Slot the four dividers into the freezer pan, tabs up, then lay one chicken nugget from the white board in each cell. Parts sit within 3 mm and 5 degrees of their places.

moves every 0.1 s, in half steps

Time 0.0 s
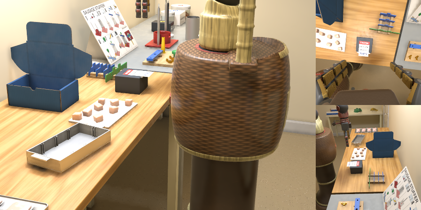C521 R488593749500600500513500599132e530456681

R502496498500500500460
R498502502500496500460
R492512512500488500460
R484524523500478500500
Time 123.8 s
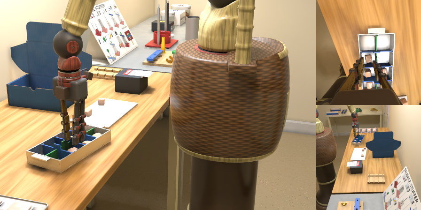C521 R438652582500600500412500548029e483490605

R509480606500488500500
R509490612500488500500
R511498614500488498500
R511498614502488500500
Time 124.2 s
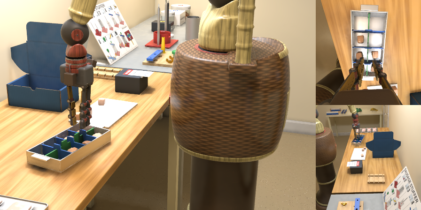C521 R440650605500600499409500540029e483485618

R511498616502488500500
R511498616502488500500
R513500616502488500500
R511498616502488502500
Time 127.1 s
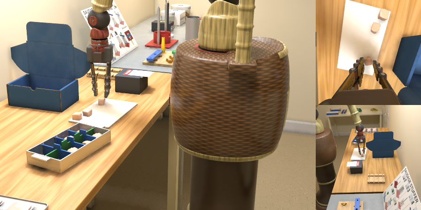C521 R448656691500600500400500509029e484490674

R504516497
R506522497
R502518500
R500508500
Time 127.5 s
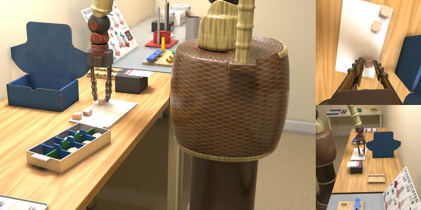C521 R448661691500600500400500510035e482493675

hold
hold
hold
hold
hold
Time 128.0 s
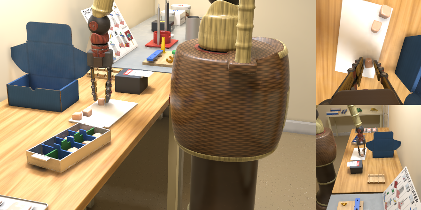C521 R448661691500600500400500510035e482493675

R502498500500500500488
hold
hold
hold
hold
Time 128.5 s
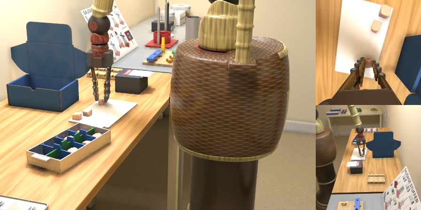C521 R448661691500600500400500510023e481493675

hold
R502496498500500500497
hold
R502482500
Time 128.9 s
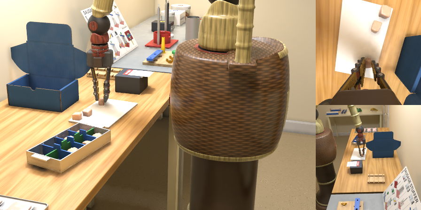C521 R448661691501600500401501510021e481493675

R502456500
R500432488500502502500
R496422466500506502500
R490434437500510500500
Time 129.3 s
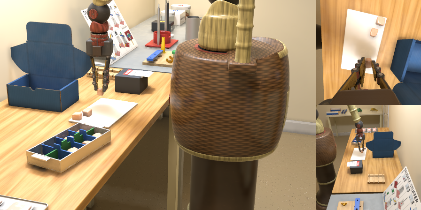C521 R447648687499600500401499513021e487484671

R481458410500512498500
R476482393500512498500
R473494389500512500500
R475496389498512500500
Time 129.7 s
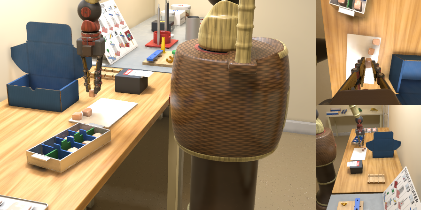C521 R442645666500600501402500521021e486480657

R480498390498512500500
R478498390498512500500
R478498390498512500500
R476498391498512500500
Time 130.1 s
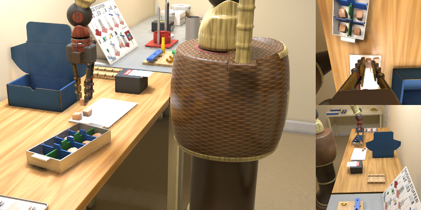C521 R437644643501600502405500530021e484481643

R478498392498512500500
R476498393496512501500
R478498392496512501500
R476498391498512502500
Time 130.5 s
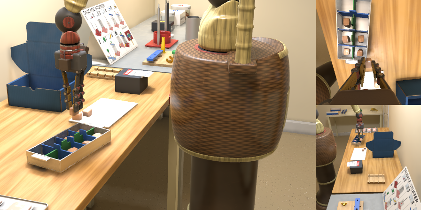C521 R432645620500600501407500538021e482482630

R478498390498512500500
R478498390498512500500
R476500393498512500500
R479504398498512500500
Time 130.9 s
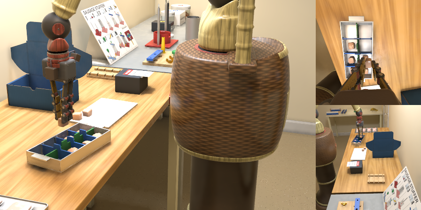C521 R426645598501600502411500546021e480486617

R481510408496510501500
R488516435496508501500
R495520471
R499518496
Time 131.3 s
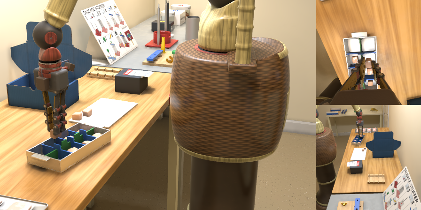C521 R424649586501600501413500550021e478491609

R503510504
hold
hold
hold
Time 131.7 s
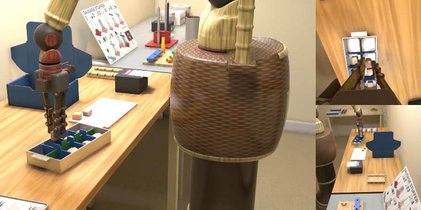C521 R424650587500600500413500550021e477492609

hold
hold
R501496506
hold
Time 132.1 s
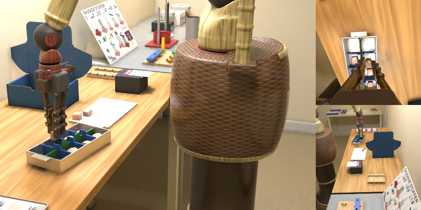C521 R424650587500600500413500550021e477492609

hold
hold
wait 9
R502512502500498500500
R501526504
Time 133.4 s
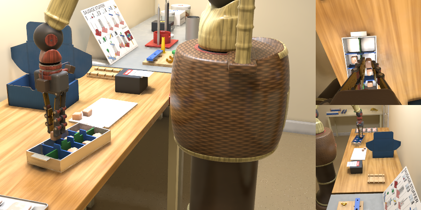C521 R424651587500600500413500549021e477493609

R501536504500498500500
R498532502500498502500
R502530502
R502524502
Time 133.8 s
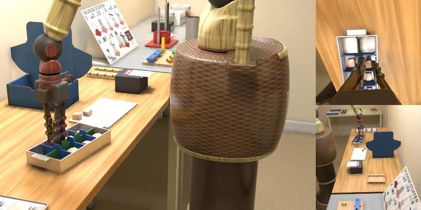C521 R423659587500600501412500548021e474499608

R504514501
R502502502
hold
hold
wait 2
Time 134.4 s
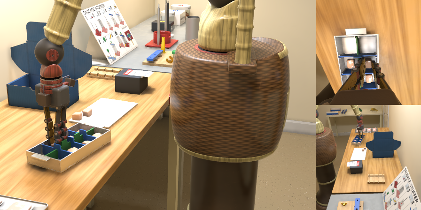C521 R423661587500600501412500548021e473500607

hold
R502496502500500500508
hold
hold
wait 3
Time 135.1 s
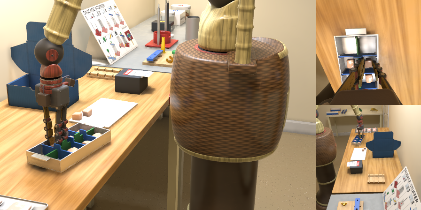C521 R423661587500600501412500548028e473500607

R502488502
R502462502
R505440513
R510442545
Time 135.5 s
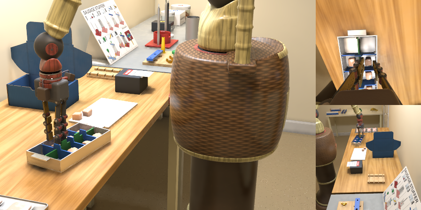C521 R423655588500600500412499548029e476495609

R519462580500502500500
R521482604
R520492610500504498500
R523498612
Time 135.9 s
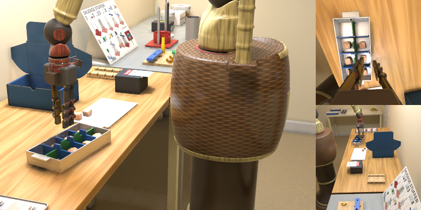C521 R427650607500600500413500549029e478489620

R523498612
R525498611502502500500
R525498611
R525498611502502502500
